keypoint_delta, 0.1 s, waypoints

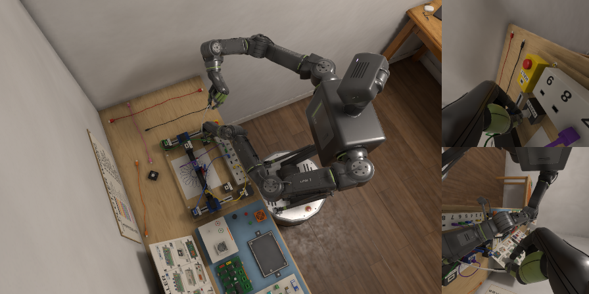R -2 1104 643, -44 64 -63, 82 0 -57, 0, tips 19 36 125, 19 57 125, 7 45 63, -10 43 56, -22 42 51. L -36 1358 610, -53 81 -25, 38 -4 -93, 0, tips 13 -41 125, 16 -53 126, 6 -45 65, -10 -42 58, -22 -41 52. Base. Camera 1424, 3 92 38, 100 -3 0

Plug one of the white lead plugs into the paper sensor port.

R501503497t501522491i502477489m500500501r500500501l500500500 L504496501503501493498502508t502510499i499488499m500502508r500501505l501502507 B501500500
